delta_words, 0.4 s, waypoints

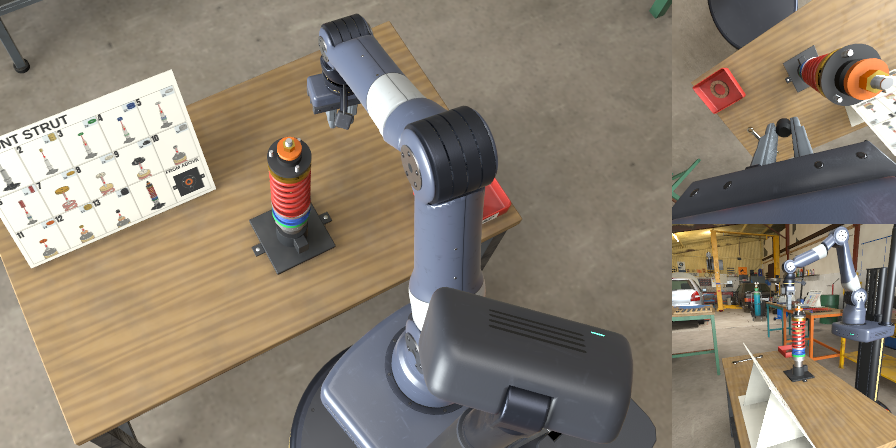R 53 1197 714, 0 100 1, -96 1 -28, 21. Base. Camera 1584, 3 92 39, 100 -4 0

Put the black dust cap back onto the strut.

R left 70 up 67 near 49 ccw 16 close 4
